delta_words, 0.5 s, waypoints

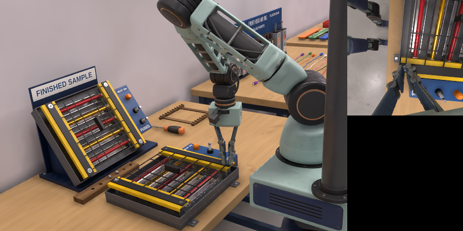R 120 627 1224, 0 100 -1, -96 0 27, 8. Base. Camera 714, -3 36 93, 100 8 0

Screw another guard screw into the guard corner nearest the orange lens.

R left 1 up 17 near 1 tipaway 0 open 15
